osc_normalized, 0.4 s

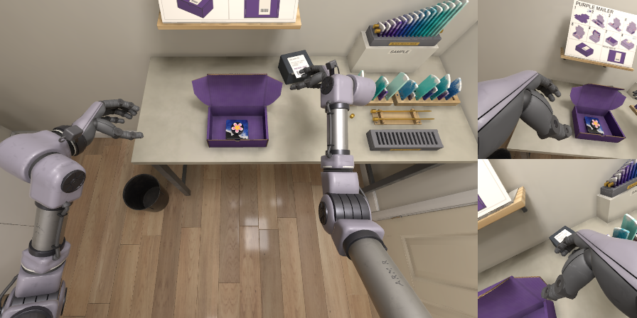R 738 -207 1062, 28 74 -61, 84 -50 -23, 76, tips 15 3 125, 25 92 126, 5 97 126, -15 97 122, -38 94 107. L 509 268 1170, 24 -67 -70, -95 -33 -2, 61, tips 15 -8 125, 24 -84 126, 5 -83 126, -14 -84 122, -35 -82 109. Base. Head 0 69. Camera 216 0 1661, 36 0 -93, 0 -100 0

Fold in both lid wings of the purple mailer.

[-0.007, 0.044, -0.144, -0.002, -0.020, 0.000, 0.01, 0.001, 0.051, 0.003, -0.008, -0.086, 0.001, 0.000, -0.084, 0.000, 0.007, -0.087, 0.000, 0.018, -0.072, 0.008, 0.422, -0.087, -0.257, -0.078, 0.073, 0.088, 0.14, 0.000, -0.029, 0.000, -0.001, 0.045, 0.000, 0.000, 0.036, 0.000, 0.001, 0.032, 0.000, 0.007, 0.030, 0.001, 0.000, 0.000, 0.000, 0.000, 0.000]
